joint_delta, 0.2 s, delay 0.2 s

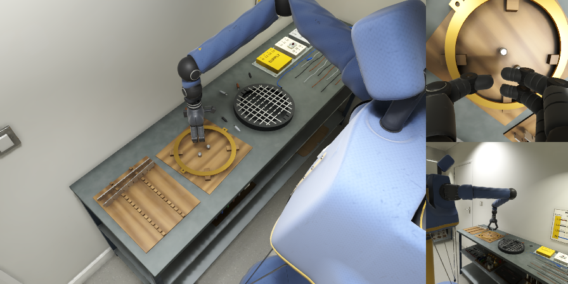R joints 93 29 -114 103 -69 2 29, 699 -119 83, -9 1 -100, -69 72 7, 10, tips 0 -17 159, 15 15 160, -15 16 161. Torso joints 792. Camera 45 555 1233, 40 -47 -79, -76 -65 0

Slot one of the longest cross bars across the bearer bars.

R494390506415498540397501t500500500i500500500m500500500 T501
